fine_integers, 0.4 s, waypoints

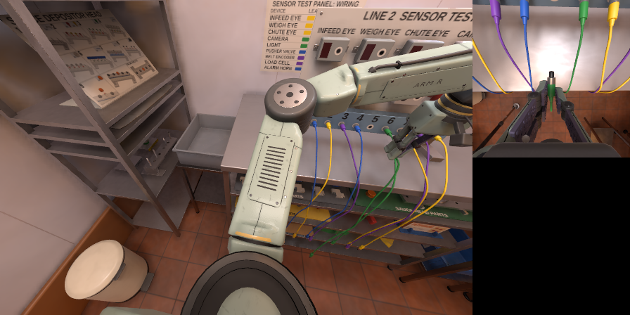R 646 -386 1005, 17 0 -99, -1 -100 0, 13. Base. Head 10 45. Camera 236 14 1314, 70 12 -71, 17 -99 0
64558,-38591,100532,-31271,134,-2625,1334,0,0,0,1732,7847

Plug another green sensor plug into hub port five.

69655,-39094,99434,-31290,133,-2723,0,-12,-9,-4,1719,7838
